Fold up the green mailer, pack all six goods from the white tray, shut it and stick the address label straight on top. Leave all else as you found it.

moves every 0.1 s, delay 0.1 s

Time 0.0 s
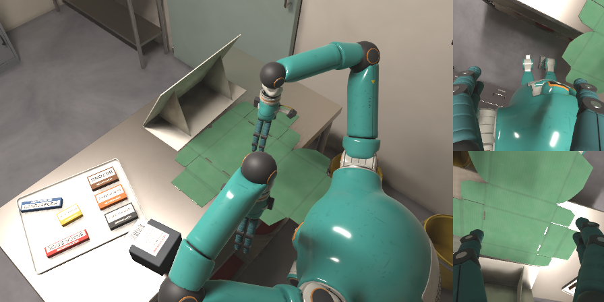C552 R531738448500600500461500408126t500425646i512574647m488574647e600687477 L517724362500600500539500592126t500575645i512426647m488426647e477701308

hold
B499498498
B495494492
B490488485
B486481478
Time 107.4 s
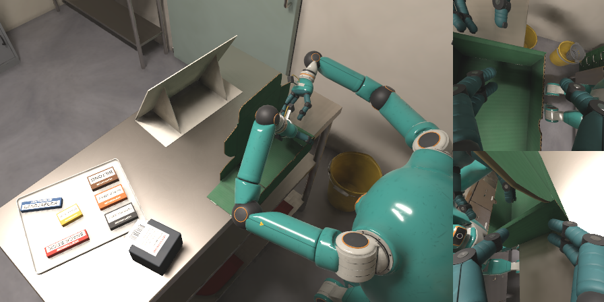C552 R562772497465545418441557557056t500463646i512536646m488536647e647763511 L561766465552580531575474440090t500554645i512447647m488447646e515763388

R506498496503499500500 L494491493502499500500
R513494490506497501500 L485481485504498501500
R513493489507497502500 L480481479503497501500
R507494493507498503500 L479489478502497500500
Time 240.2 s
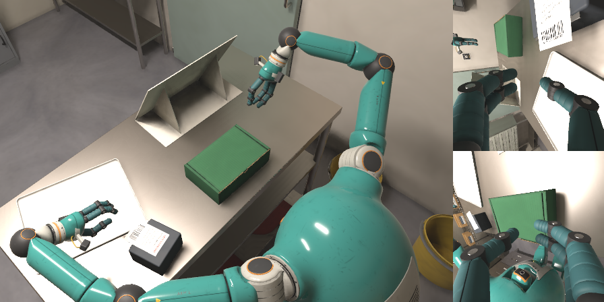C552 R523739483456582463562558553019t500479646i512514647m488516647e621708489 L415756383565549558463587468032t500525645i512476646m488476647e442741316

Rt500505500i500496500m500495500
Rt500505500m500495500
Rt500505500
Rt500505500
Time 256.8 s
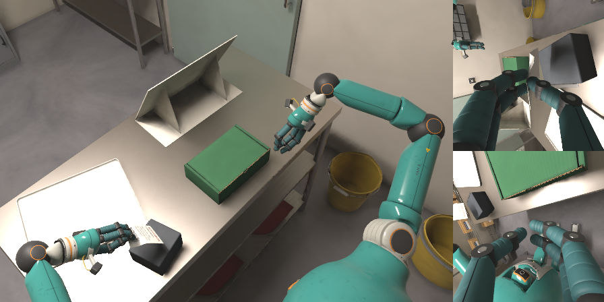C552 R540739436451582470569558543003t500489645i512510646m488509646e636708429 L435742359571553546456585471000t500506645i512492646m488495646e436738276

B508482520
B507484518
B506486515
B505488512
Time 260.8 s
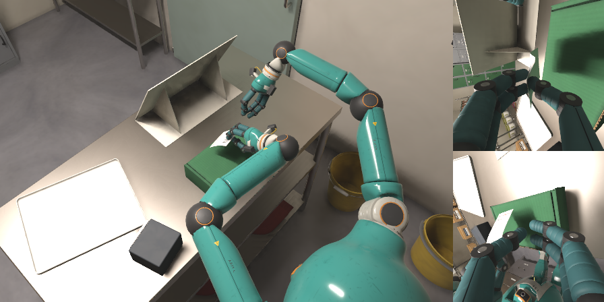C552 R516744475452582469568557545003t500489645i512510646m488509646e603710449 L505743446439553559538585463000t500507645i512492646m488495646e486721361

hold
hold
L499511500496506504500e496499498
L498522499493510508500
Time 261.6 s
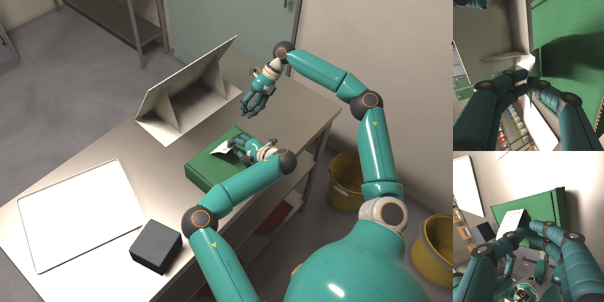C552 R516744475452582469568557545003t500489645i512510646m488509646e603710449 L506755444440548564524587458000t500507645i512492646m488495646e483725360

L509520492504500504500
L508518493503500504500
L505512496502500502500
hold
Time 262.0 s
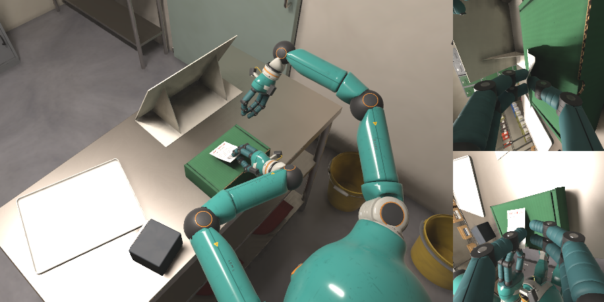C552 R516744475452582469568557545003t500489645i512510646m488509646e603709449 L509762441437541566519590462000t500507645i512492646m488495646e484730362

hold
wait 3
L499499500
hold
hold
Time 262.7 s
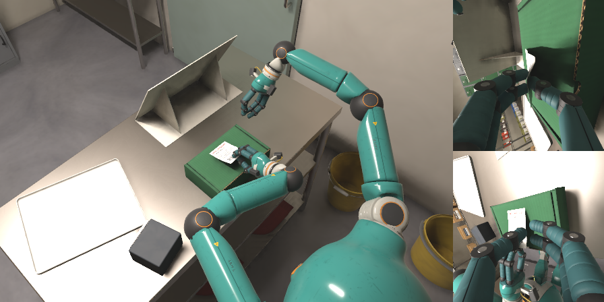C552 R516744475452582469568557545003t500489645i512510646m488509646e603709449 L509762441437541566519590462000t500507645i512492646m488495646e484730361

hold
R485510487 L499500500500499500500
R471520473e492501500 Le502496501
R465525467500499500500e489501499 L498500500500498500500
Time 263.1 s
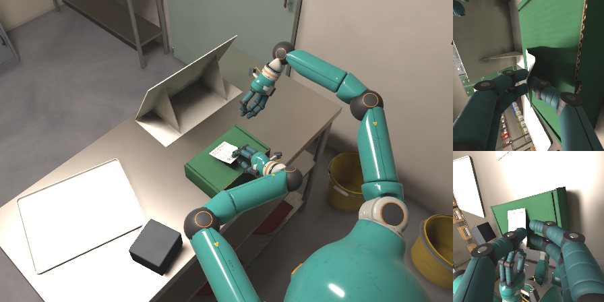C552 R512747472452582468568557545003t500489645i512510646m488509646e601710449 L509762441437541566520590462000t500507645i512492646m488495646e484729362

R466525468e484502500
R468527469e484504500 L499500500
R471529470e484505500
R482523480 L499501500
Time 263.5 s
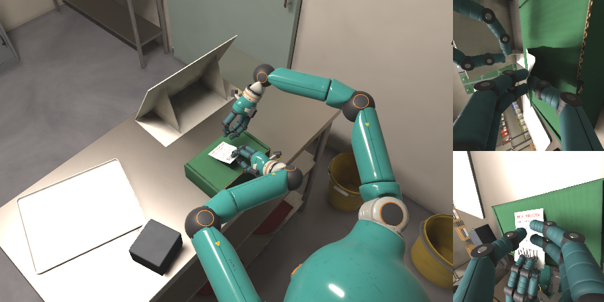C552 R498759458453582468568557546003t500489645i512510646m488509646e594711449 L508762441436541565520590462000t500507645i512492646m488495646e484729362

R493516491
R499511498 L500501501
R500511499 L499500501
R501511500 L499500501
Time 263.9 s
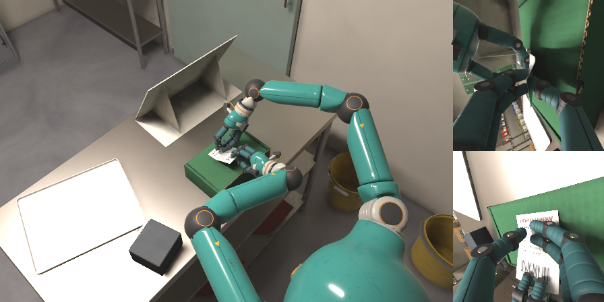C552 R495766454453582468568557546003t500489645i512510646m488509646e593713449 L508762441436541565520590462000t500507645i512492646m488495646e484729362

R501510500 L499500501
R501508500i500501501m500502501
R500507499i500503502 L499501501
Ri500505502m500505502
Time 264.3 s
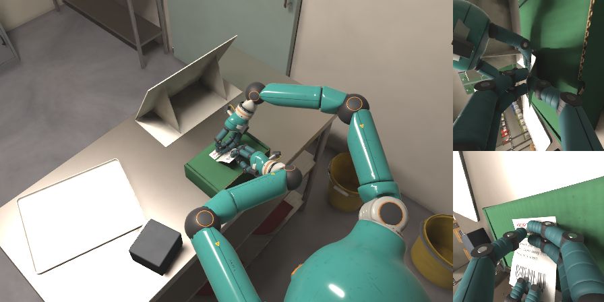C552 R495768454452582469568557546000t500489645i512506645m488505645e594714450 L508762441436541565520590462000t500507645i512493646m488495646e484729362

Ri500506503m500506503 Lt500493497m500509496
Ri500507503m500507503 Lt500491496i500509496m500510495
R501508499m500507503 Lt500489495m500511494
R501510499i500508503m500508503
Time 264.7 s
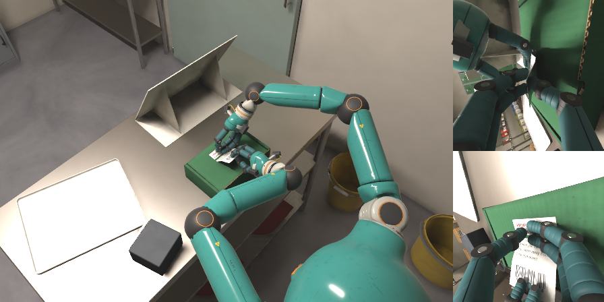C552 R495767454452582469568557546000t500489645i512506645m488506645e594714450 L508762441436541565520590462000t500506645i512493646m488495646e484729362

R500511499i500509504m500509503 Lt500492496i500508496m500510495
R500511499i500510504m500510503 Lt500494497i500506497m500509496
Ri500511505m500511504
Ri500512505m500512504 Lm500508496
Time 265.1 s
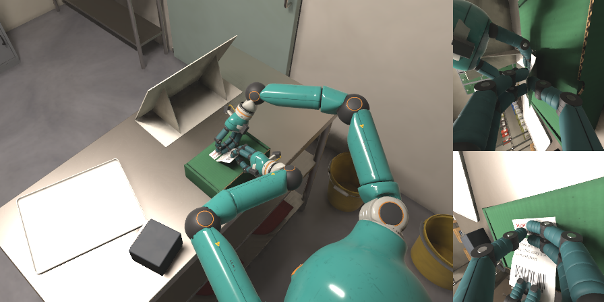C552 R495768454452582469568558546000t500489645i512505645m488505645e594714450 L508762441436541565520590462000t500507645i512493646m488495646e484729362

Ri500513505m500513504
Ri500514505m500513504
Ri500515505m500514504 Lt500495498i500505498m500506497
R500512499i500515505m500515504 Lt500498499i500502499m500502499
Ri500516505 Lt500501500i500499500m500499500
R501513499m500515505 Lt500502500i500498500m500498500
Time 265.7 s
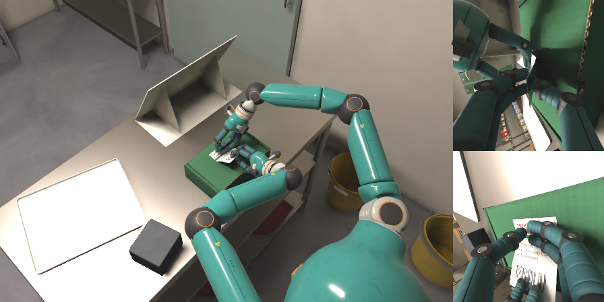C552 R495767454451582469567558546000t500489645i512507645m488507645e594714450 L508762441436541565520590462000t500507645i512492646m488494646e484729362

Ri500517506m500516505 Lt500504500i500497500m500497500
Lt500505500i500496500m500496500
Ri500518506m500517505 Lt500512500i500491500m500489500
Lt500512500
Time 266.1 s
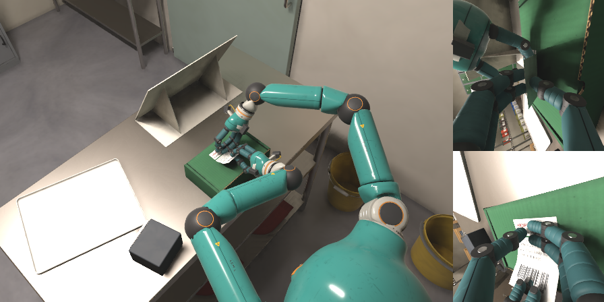C552 R495767454451581469567558546001t500489645i512507645m488507645e594714450 L508762441436541565520590462006t500513645i512488646m488490646e484729362

Ri500519506m500518505 Lt500512500
Rm500518506
Ri500520506 L499501500
Ri500520506m500519506 L503501496t500502501
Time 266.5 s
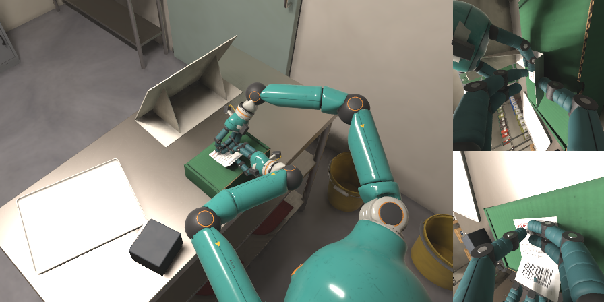C552 R494767454451581469567558546001t500489645i512507646m488508646e594714450 L508762442436541565520590462024t500523645i512482646m488482646e484729362

Ri500521506 L506501493t500500501
L508501492t500499501
R501513500i500521506m500520505 L511501491t500496500
Ri500521506 L515502488t500496500
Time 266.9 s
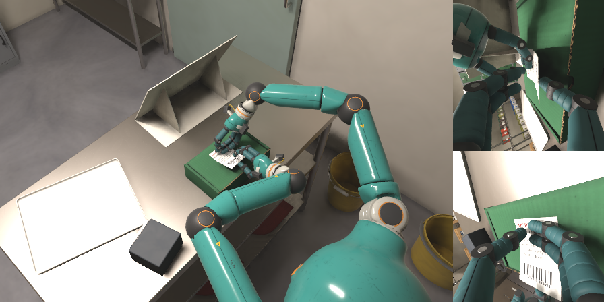C552 R494767454451581469567558546002t500489645i512508646m488508646e594714450 L512762438436541565520590462024t500523646i512482646m488482646e485729362

Ri500521506m500520505 L517502485e510493504
Ri500521506 L511501490t500498500e507490502
Rm500519505
R502514501
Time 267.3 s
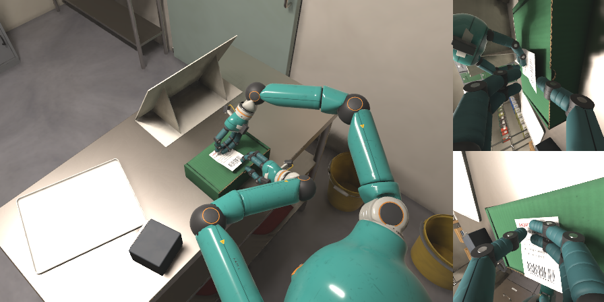C552 R494767454451581469567558546003t500489645i512509646m488510646e594714450 L517762433436541565520591462020t500520646i512482646m488482646e488727363

L499501502
R502513501i500521506
hold
Rm500518505 L499501502
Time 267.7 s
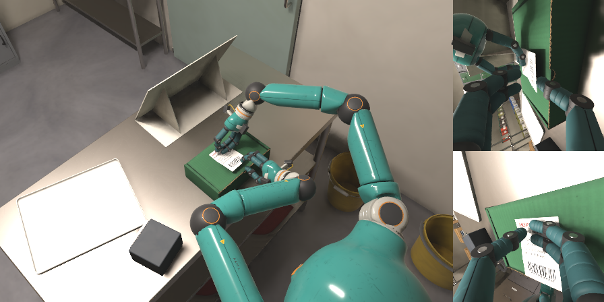C552 R494767454451581469567558546004t500489645i512510647m488510647e594714450 L517762433436541565520590462020t500519646i512482646m488482646e488727363

L500502502
L500502502
hold
Ri500520505m500517505
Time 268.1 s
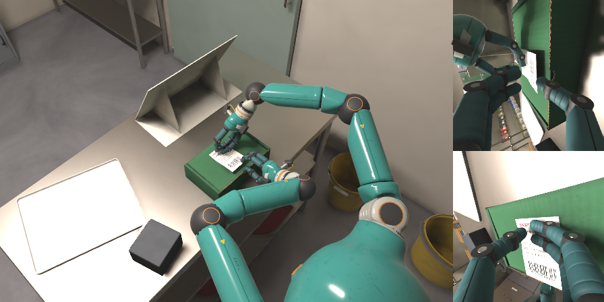C552 R494767454451581469567558546004t500489645i512510647m488510647e594714450 L517763433436541565520590462020t500519646i512482646m488482646e488728363

hold
L492499497498499497500e492494495
Rm500516505 L480495490494498491500e480482486
Re498503501 L470492485492496486500e472473477
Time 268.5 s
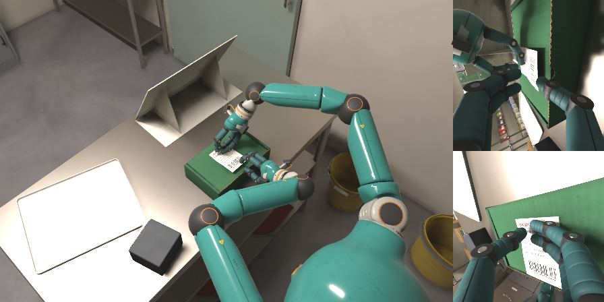C552 R494767454451581469567558546004t500489646i512510647m488510647e594714450 L513762431437547562526588459020t500519646i512482646m488482646e484724361

L467491483491496485500e468478473
Ri500519505m500516504 L468493483491496485500e468492474
R502513501m500516504 L468493484491496485500e469499474
L467499492492496487500e474502477
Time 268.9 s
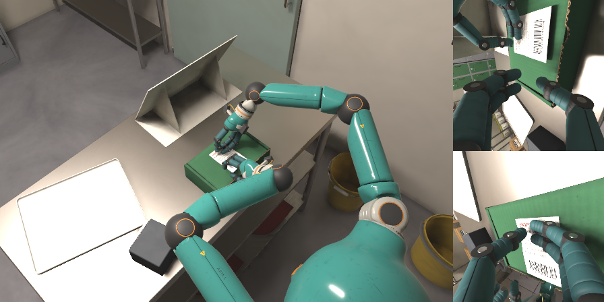C552 R494767454451581469567558546004t500489645i512510647m488510647e594714449 L500758423447567551547574451020t500519646i512482646m488482646e470719349

Rm500515504 L466510505495497491500
L472515512497499496500
Ri500519504 L484515509
L494513505500500500500
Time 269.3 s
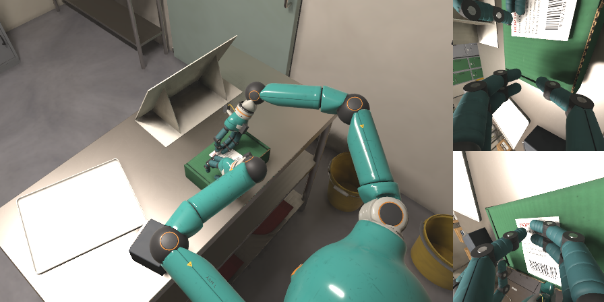C552 R494767454451581469567558546004t500489645i512510647m488510647e594714449 L489763425452575546554567448020t500519646i512482646m488482646e465723345

L498512503
Ri500518505m500514504 L499509503
hold
hold
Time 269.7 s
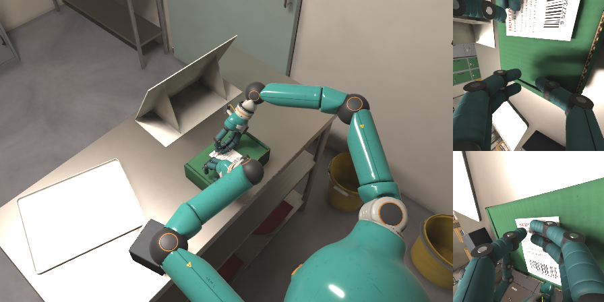C552 R494767454451581469567558546004t500489646i512510647m488510647e594714449 L488767426452574547554567449019t500518645i512482646m488482646e465725345

hold
R506511497
R514509490m500514503
R520507484 Lt500503501
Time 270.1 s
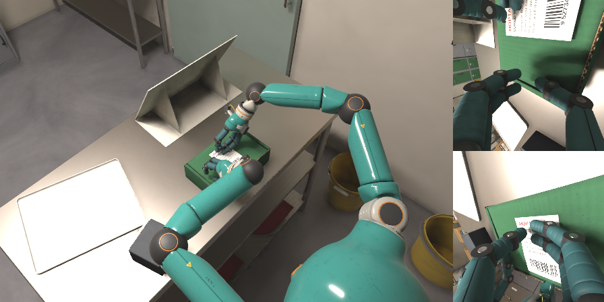C552 R496766452451581469567558546005t500489646i512511647m488511647e596713450 L488767426452574546554567449018t500517645i512482646m488482646e465725345

R522507482i500516504m500513503
R521506481m500512503
R520506481i500513503m500510503 Lt500504501
R514505482i500511502m500507502
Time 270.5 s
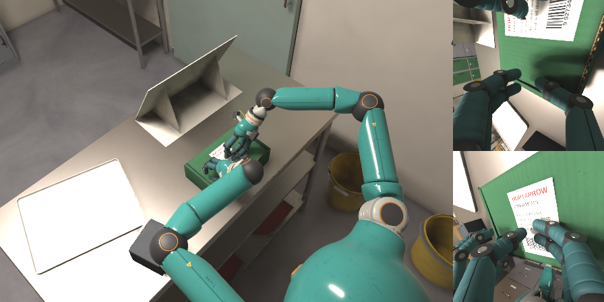C552 R504766444451582469568558546009t500489646i512515648m488516648e606711450 L488767426452574546554567449018t500518645i512482646m488482646e465725345

R503506482m500505502
R492506487i500508502m500503502 L500502500
R483506498i500506502m500501501 Lt500505501
R477506509i500504502m500500501
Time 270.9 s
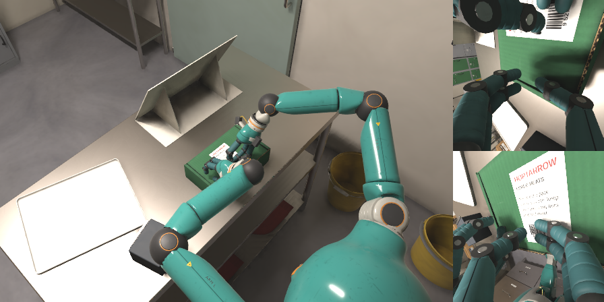C552 R502766440452582469568557546010t500489646i512516648m488516649e604711449 L489767426452574547554567449019t500518645i512482646m488482646e465725345

R476505518i500503501m500499500 Lt500505502
R478505523i500503501m500499500 Lt500505502
R482505525i500503501m500499499
R492505526i500502501m500499499 Lt500506502
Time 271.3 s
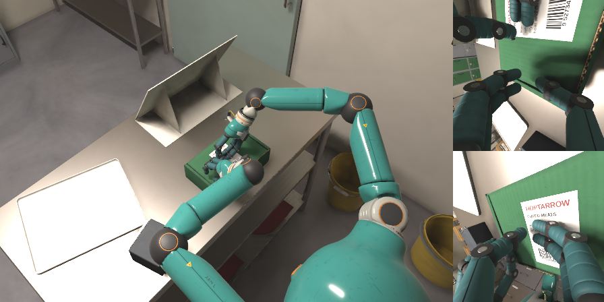C552 R493766448453582468568557546006t500489646i512512647m488512648e593714449 L488767426452574547554567449019t500518645i512482646m488482646e465725345

R507505526m500499500
R520505520i500504502m500499500
R526505510i500505502
R526505497 Lt500506502
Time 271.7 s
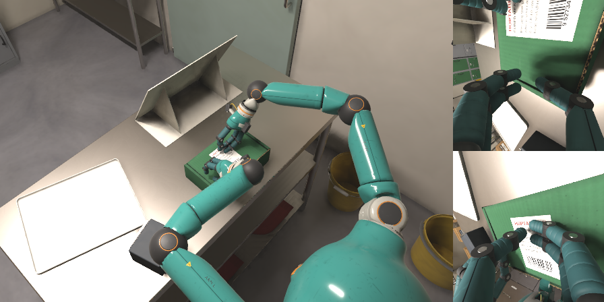C552 R499767455452582468568558546002t500489646i512509646m488509647e598716451 L488767426452574547554567449019t500518645i512482646m488482646e465725345

R525505487
R524505481
R524506478i500507503
R519505482m500503501 Lt500507502
